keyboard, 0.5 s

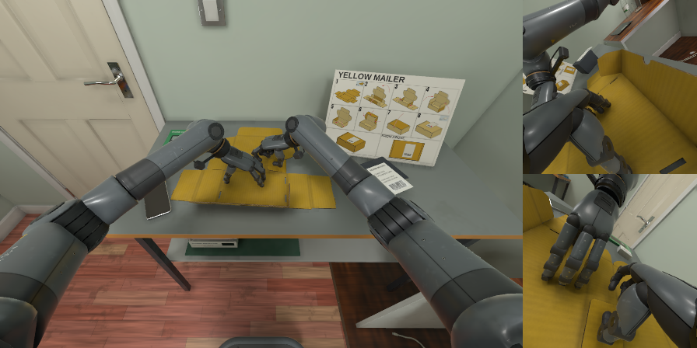R 22 541 569, -14 99 6, -91 -15 38, 24, tips 17 19 107, 26 74 109, 6 44 75, -13 40 67. L -58 540 474, 4 100 3, -100 4 5, 96, tips 17 15 121, 29 -107 123, 6 -106 125, -18 -107 121. Base. Head 0 47. Camera 556, 0 73 69, 100 0 0

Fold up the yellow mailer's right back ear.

R> d1 thumb 0 0 1 L> x6
